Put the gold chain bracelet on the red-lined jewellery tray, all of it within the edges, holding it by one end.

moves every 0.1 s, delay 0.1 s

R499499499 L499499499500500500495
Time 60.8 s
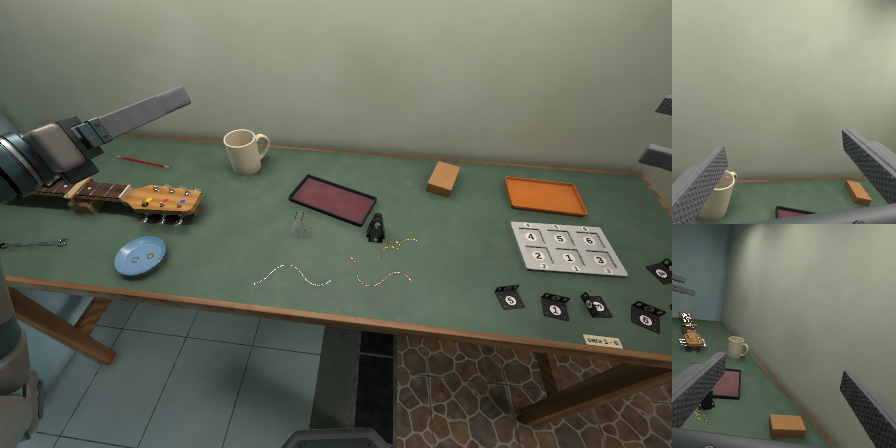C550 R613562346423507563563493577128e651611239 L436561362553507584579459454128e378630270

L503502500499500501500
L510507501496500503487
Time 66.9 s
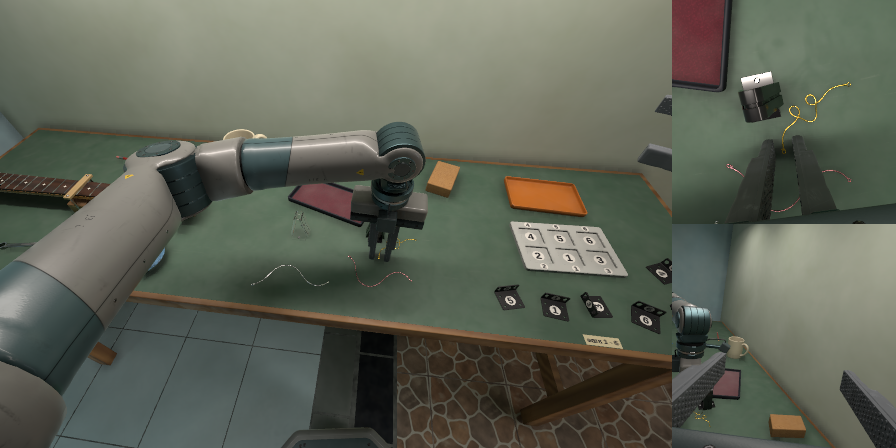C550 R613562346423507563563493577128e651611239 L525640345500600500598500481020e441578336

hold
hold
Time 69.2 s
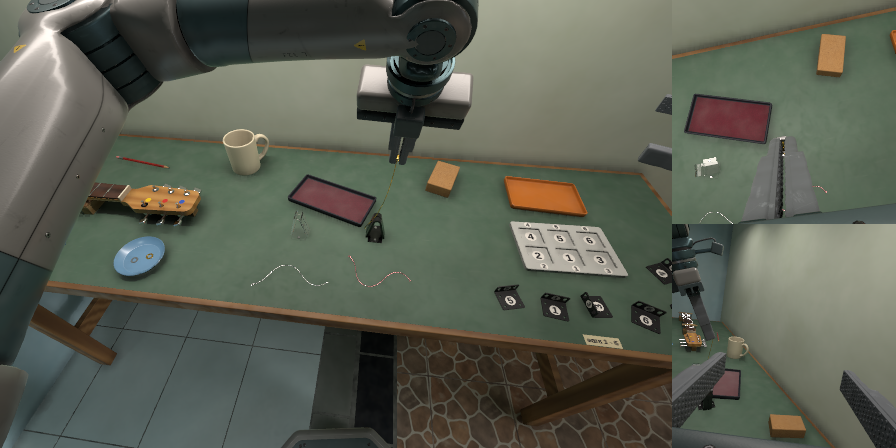C550 R613562346423507563563493577128e651611239 L527581356508591541598500481004e439533337

L469495540
L468506541
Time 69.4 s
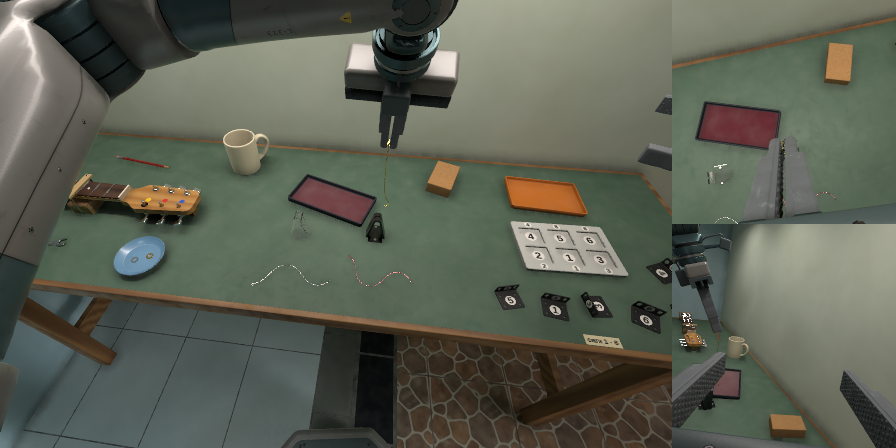C550 R613562346423507563563493577128e651611239 L523578362508591541598500481004e435530336

L468514539
L472518535
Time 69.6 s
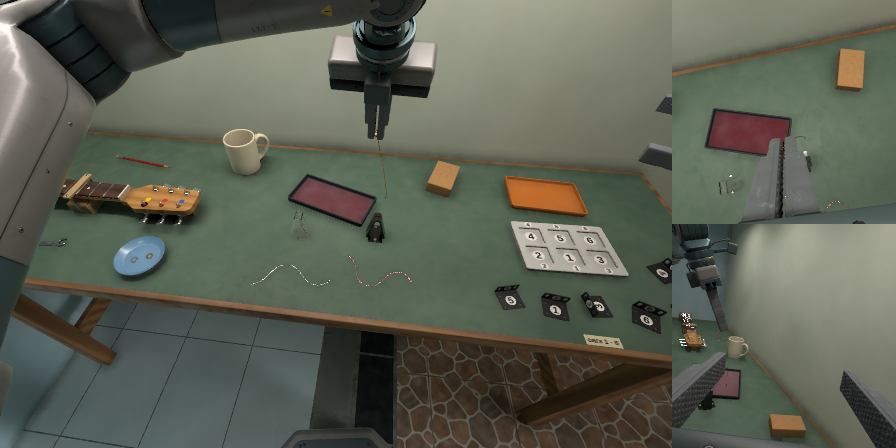C550 R613562346423507563563493577128e651611239 L518579369508591541598500481004e430531336

L477518527
L482516521
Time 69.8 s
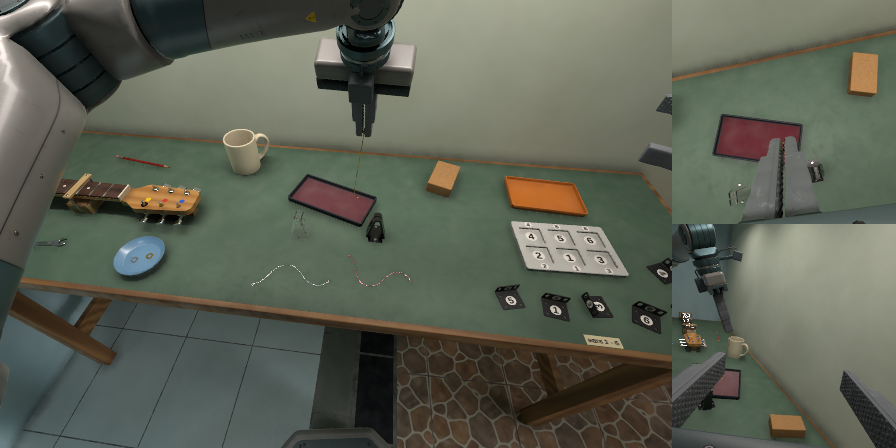C550 R613562346423507563563493577128e651611239 L515582373508591541598500481004e426534336

L488511514
L492507508
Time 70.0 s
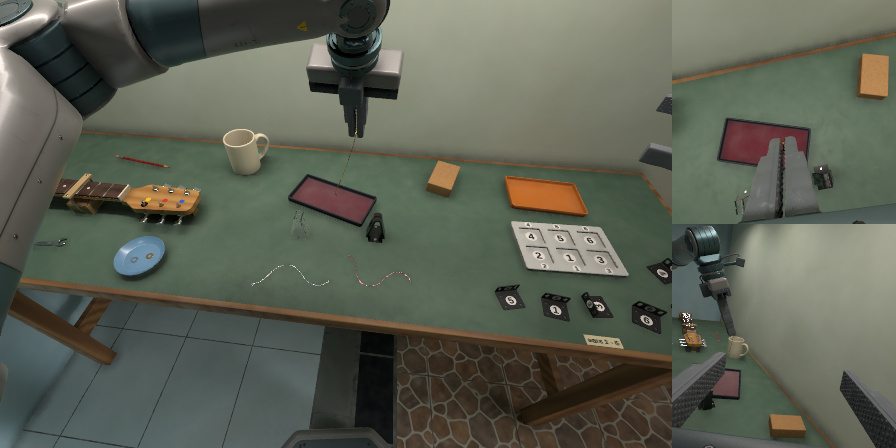C550 R613562346423507563563493577128e651611239 L511585378508591541598500481004e423536336

hold
hold
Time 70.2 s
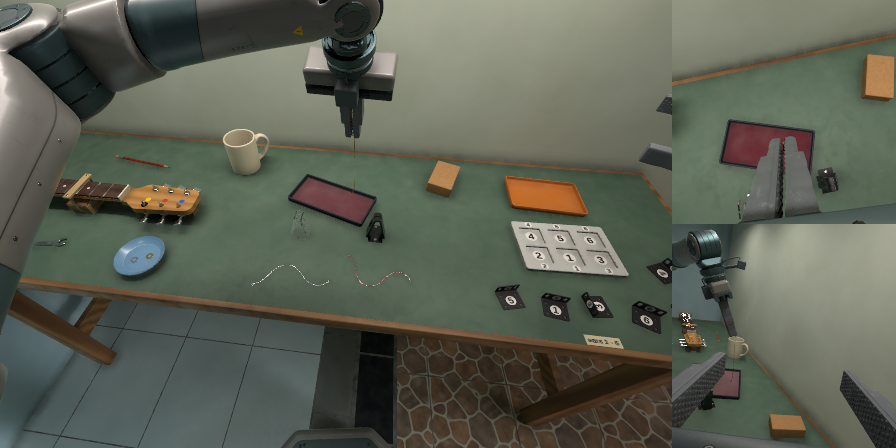C550 R613562346423507563563493577128e651611239 L510586380508591541598500481004e422537336

hold
L499499499
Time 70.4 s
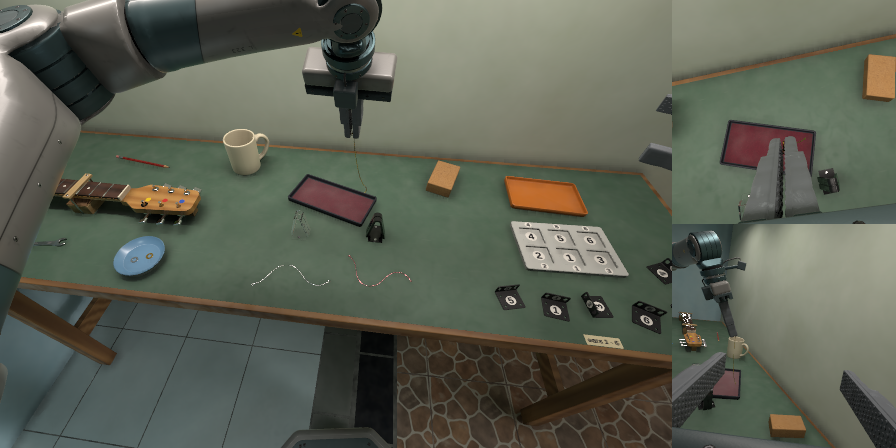C550 R613562346423507563563493577128e651611239 L510587380508591541598500481004e422538336

hold
hold
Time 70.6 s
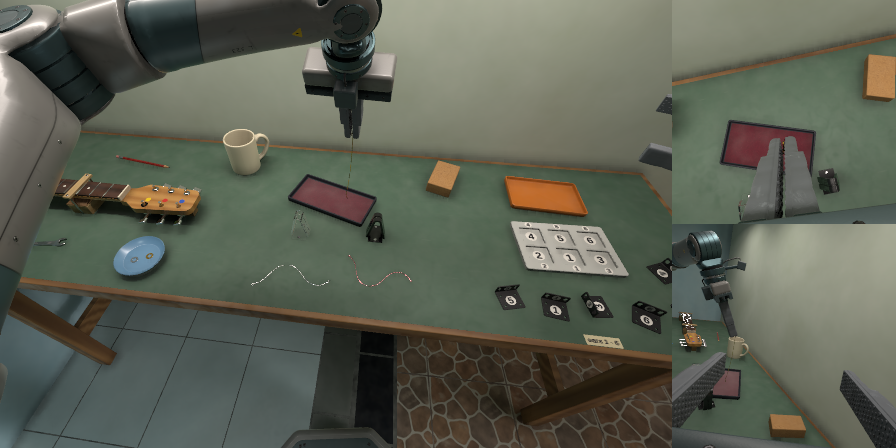C550 R613562346423507563563493577128e651611239 L510587380508591541598500481004e422538336

hold
hold
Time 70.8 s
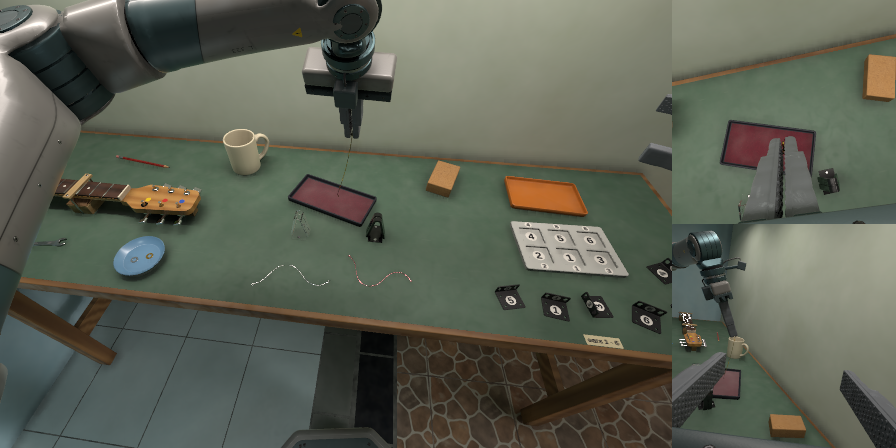C550 R613562346423507563563493577128e651611239 L510587380508591541598500481004e422538336

hold
hold
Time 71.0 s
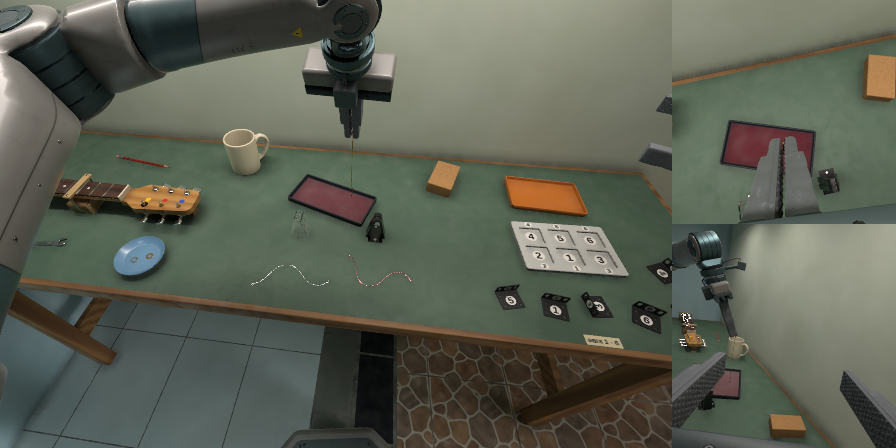C550 R613562346423507563563493577128e651611239 L510587380508591541598500481004e422538336

L499500499
L498507499
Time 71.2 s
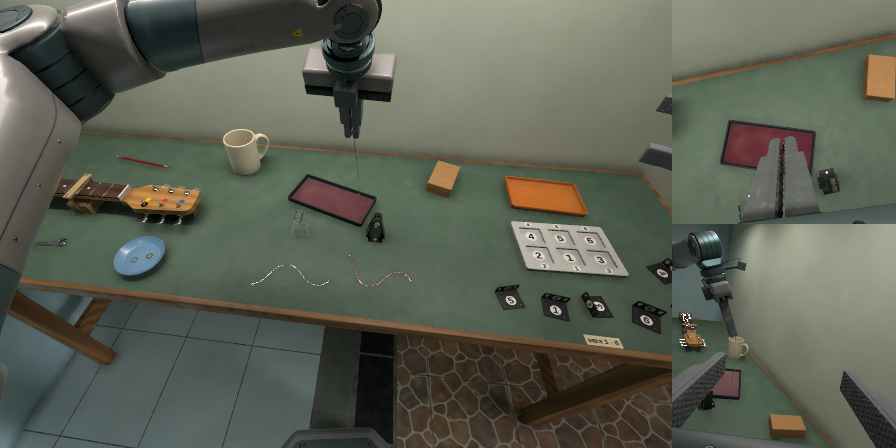C550 R613562346423507563563493577128e651611239 L510587380508591541598500481004e422538336

L498517499
L495529501
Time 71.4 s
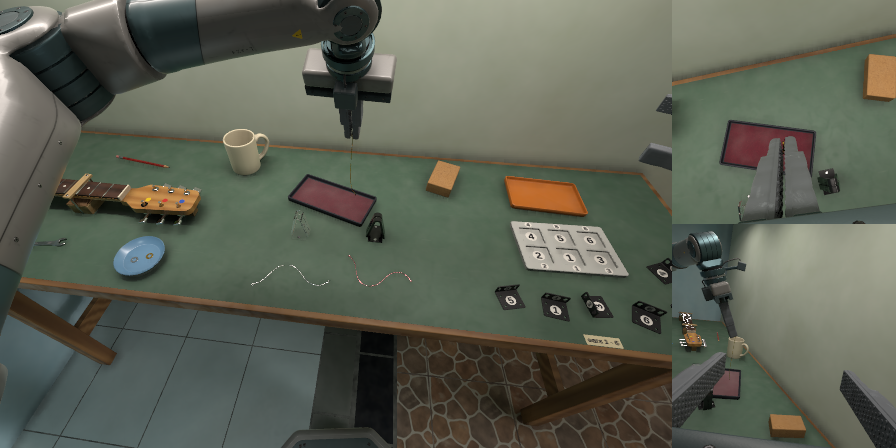C550 R613562346423507563563493577128e651611239 L510588380508591541598500481004e422538336

L492538503
L486542505
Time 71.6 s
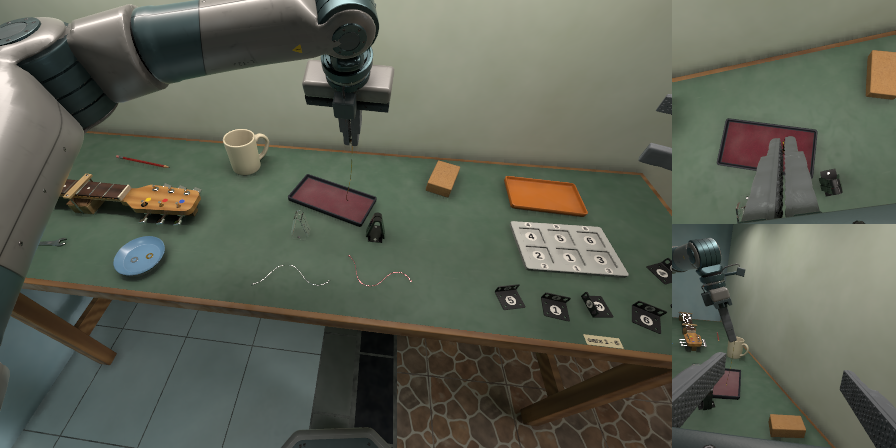C550 R613562346423507563563493577128e651611239 L509593380508591541598500481004e421541336

L483543507
L479542508
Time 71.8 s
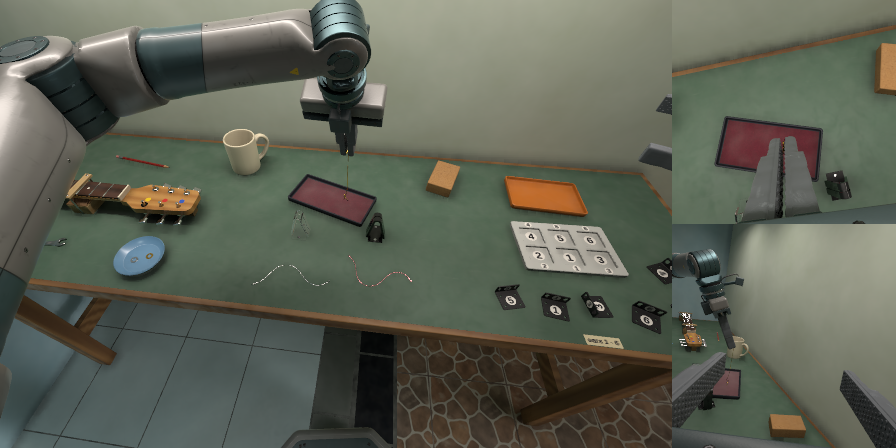C550 R613562346423507563563493577128e651611239 L508598381508591541598500481004e420545336

L479542510
L478542510
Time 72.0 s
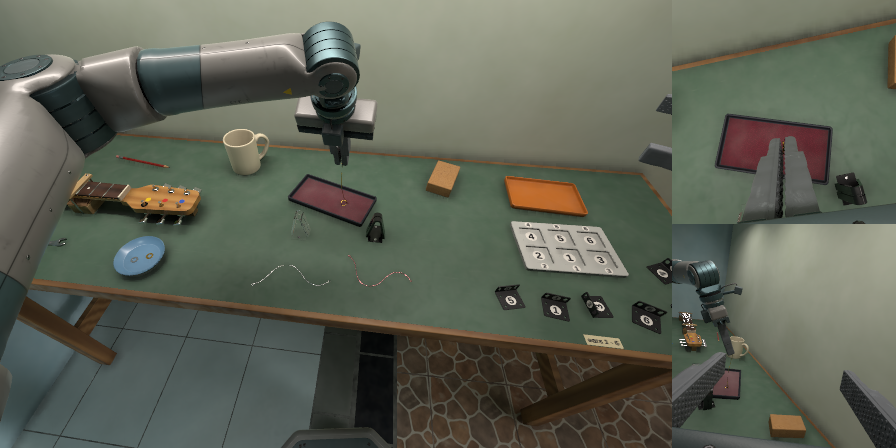C550 R613562346423507563563493577128e651611239 L504607383508591541598500481004e417549336

L478542510
L478541510
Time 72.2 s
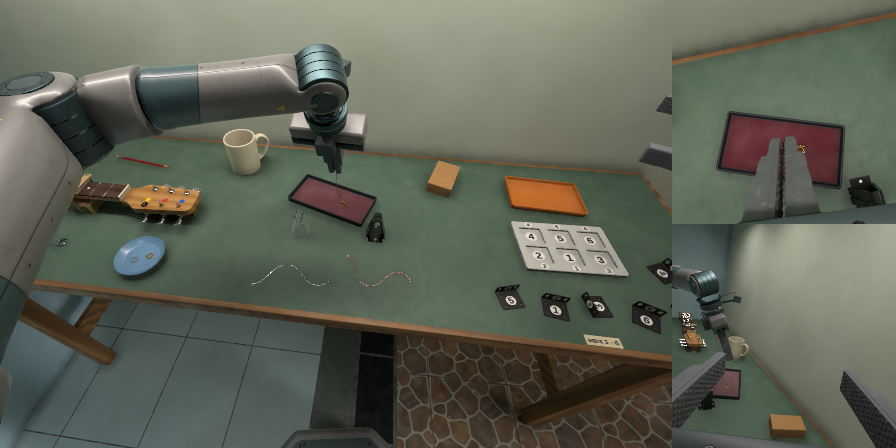C550 R613562346423507563563493577128e651611239 L501614385508591541598500481004e414554335

L478541509
L479539509e487522494
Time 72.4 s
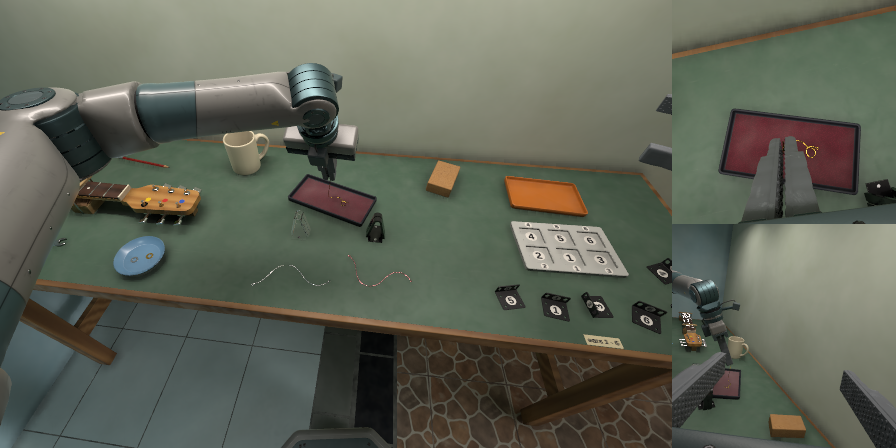C550 R613562346423507563563493577128e651611239 L498621387508591541598500481004e411558334

L481535508e488519494
L485528506e490513495
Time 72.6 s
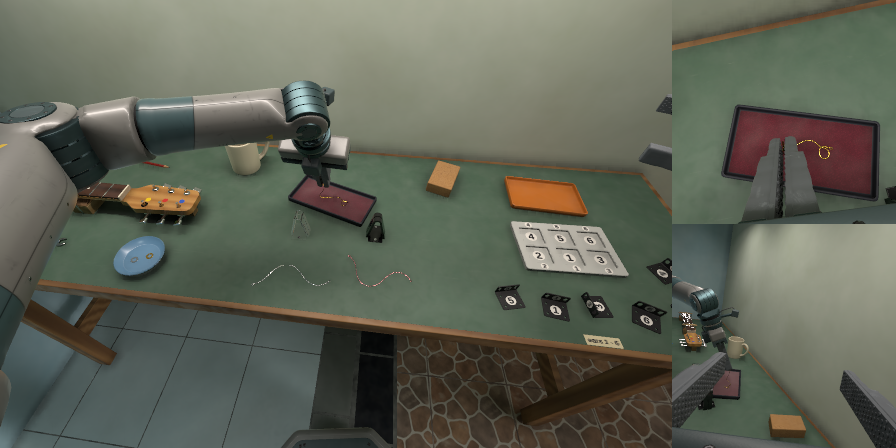C550 R613562346423507563563493577128e651611239 L494627388508591541598500481004e409562333

L488521505e493512496
L491516504e495509497
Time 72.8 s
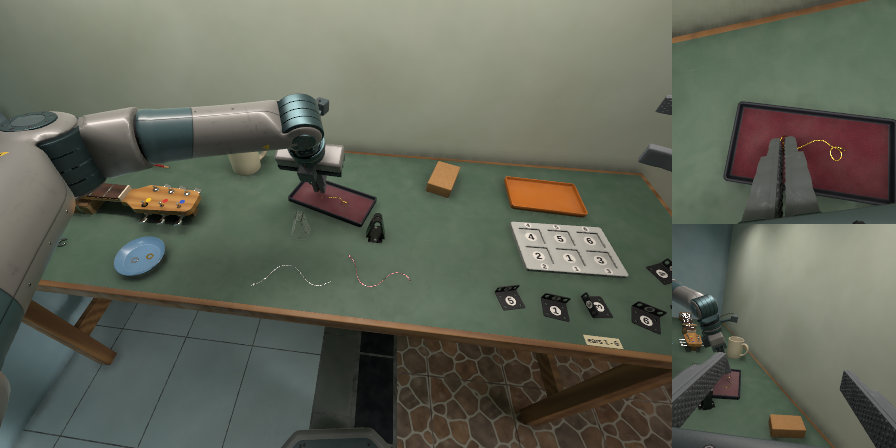C550 R613562346423507563563493577128e651611239 L492632389508591541598500481004e407565332

L493513503
L495508501
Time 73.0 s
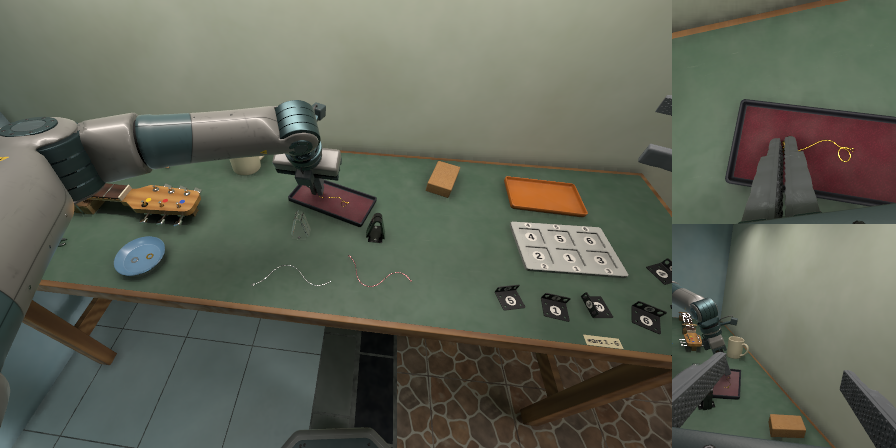C550 R613562346423507563563493577128e651611239 L491635390508591541598500481004e406566332

L496504500
hold
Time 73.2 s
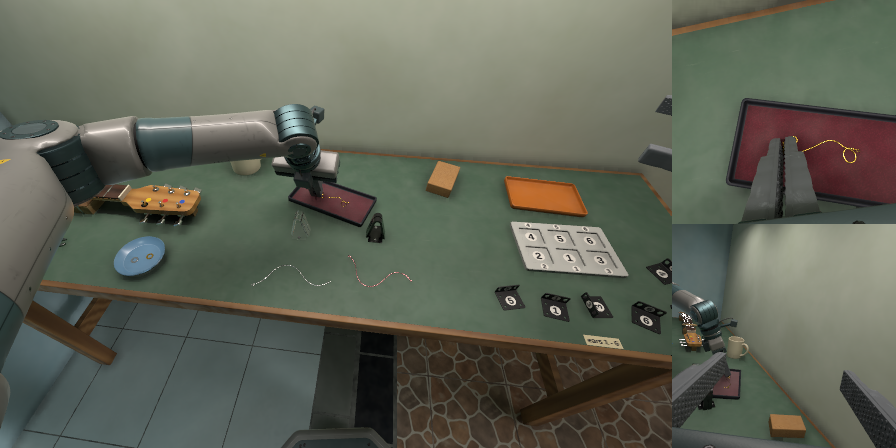C550 R613562346423507563563493577128e651611239 L490636390508591541598500481004e406567331

hold
hold
